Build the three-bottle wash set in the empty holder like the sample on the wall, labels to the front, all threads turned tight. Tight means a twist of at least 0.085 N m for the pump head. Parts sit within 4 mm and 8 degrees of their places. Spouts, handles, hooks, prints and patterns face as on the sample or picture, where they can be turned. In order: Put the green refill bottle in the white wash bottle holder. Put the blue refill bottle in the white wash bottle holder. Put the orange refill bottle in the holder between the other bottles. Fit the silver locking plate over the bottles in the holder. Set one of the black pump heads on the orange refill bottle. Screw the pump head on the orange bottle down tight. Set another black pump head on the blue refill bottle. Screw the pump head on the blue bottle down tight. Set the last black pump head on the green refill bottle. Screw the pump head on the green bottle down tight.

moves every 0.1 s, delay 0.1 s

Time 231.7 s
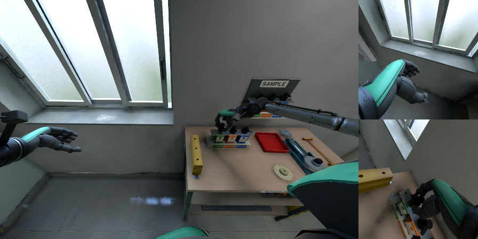C541 R559613367499600501443498582023t515527624i524566625m506566625r490542556l478542551e618544278 L408588316542582538567500425064t515493624i521414625m504414626r488413621l472411609e375539199

R500503500
R500503500
R500502500
hold
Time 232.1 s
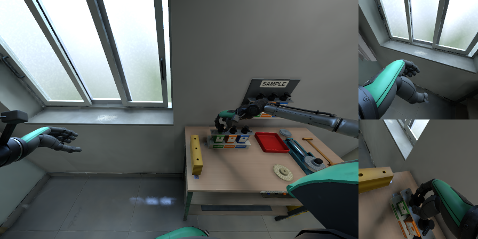C541 R559615367499600501443498582023t515527624i524566625m506566625r490542556l478542551e618544279 L408588316542582538567500425064t515493624i521414625m504414626r488413621l472411609e375539199

hold
R500501500
R500502500
R500502500
R500502500
